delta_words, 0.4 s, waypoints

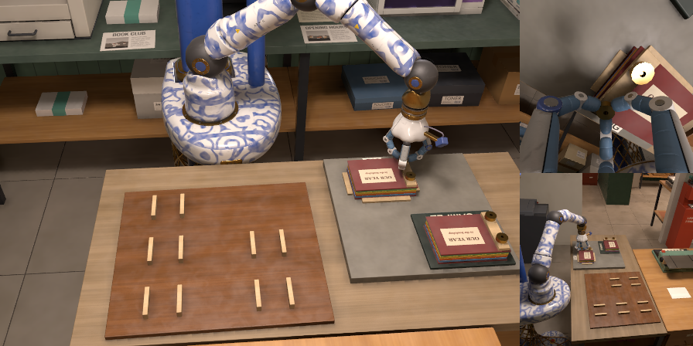R 363 935 1106, 0 100 -1, -98 0 -19, 18, tips 0 -17 132, 14 8 132, -16 8 132. Base. Camera 995, 0 66 75, 100 0 0

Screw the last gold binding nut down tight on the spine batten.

R up 2 away 1 ccw 9 open 1t500499500i501500500m499500500 B500500500
